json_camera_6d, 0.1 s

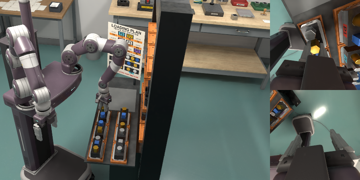R -424 198 1408, -7 79 61, -47 51 -72, 94. L -213 128 1982, -7 79 60, 84 37 -40, 28. Base. Camera 1399, 7 -79 -60
{"right": {"position": [-0.424, 0.198, 1.408], "rotation": [0.878, 0.339, -0.338, -0.473, 0.512, -0.717], "gripper": 0.094}, "left": {"position": [-0.213, 0.128, 1.982], "rotation": [0.540, -0.478, 0.693, 0.839, 0.374, -0.395], "gripper": 0.028}, "base": [0.000, 0.000, 0.000]}

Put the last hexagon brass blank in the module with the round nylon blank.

{"right": {"position": [-0.424, 0.198, 1.408], "rotation": [0.878, 0.338, -0.339, -0.473, 0.511, -0.717], "gripper": 0.094}, "left": {"position": [-0.213, 0.132, 1.985], "rotation": [0.540, -0.478, 0.693, 0.839, 0.374, -0.396], "gripper": 0.000}, "base": [0.000, 0.000, 0.000]}
